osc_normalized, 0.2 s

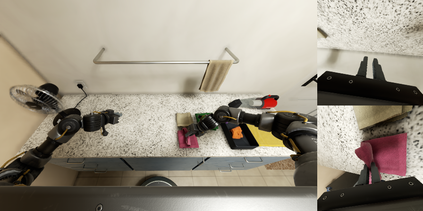R 447 -206 330, -2 48 -88, 4 -88 -48, 8. L 534 265 462, 70 -24 -68, 33 95 0, 16. Base. Head 0 50. Camera 127 0 1040, 64 0 -77, 0 -100 0

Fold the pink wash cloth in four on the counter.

[0.004, -0.088, -0.066, 0.111, 0.004, -0.012, 0.90, 0.000, 0.000, 0.000, 0.000, 0.000, 0.000, 0.71, 0.000, 0.000, 0.000, 0.000, 0.000]
